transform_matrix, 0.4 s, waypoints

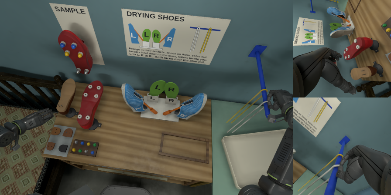R 544 -613 1274, 31 -2 -95, 95 -4 31, 0, tips 15 31 91, 16 44 93, 5 37 55, -9 35 48, -19 35 44. L 444 385 1092, 58 28 -77, -43 90 0, 81, tips 12 10 103, 18 -89 104, 3 -90 105, -11 -90 102, -23 -87 86. Base. Camera 151 -151 1953, 47 4 -88, 9 -100 1
right matrix: 0.045 0.950 0.309 0.544 0.999 -0.043 -0.015 -0.613 -0.001 0.309 -0.951 1.274; gripper: 0.000; thumb: 0.015 0.031 0.091; index: 0.016 0.044 0.093; middle: 0.005 0.037 0.055; ring: -0.009 0.035 0.048; little: -0.019 0.035 0.044
left matrix: -0.692 -0.429 0.581 0.444 -0.329 0.903 0.276 0.385 -0.643 0.000 -0.766 1.092; gripper: 0.081; thumb: 0.012 0.010 0.103; index: 0.018 -0.089 0.104; middle: 0.003 -0.090 0.105; ring: -0.011 -0.090 0.102; little: -0.023 -0.087 0.086
base: 0.000 0.000 0.000

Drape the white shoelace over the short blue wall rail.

right gripper: 0.038; thumb: 0.015 -0.003 0.106; index: 0.012 0.083 0.106; middle: 0.005 0.038 0.059; ring: -0.009 0.034 0.055; little: -0.018 0.033 0.049
left matrix: -0.691 -0.429 0.581 0.444 -0.329 0.903 0.275 0.385 -0.643 -0.001 -0.766 1.092; index: 0.018 -0.088 0.104
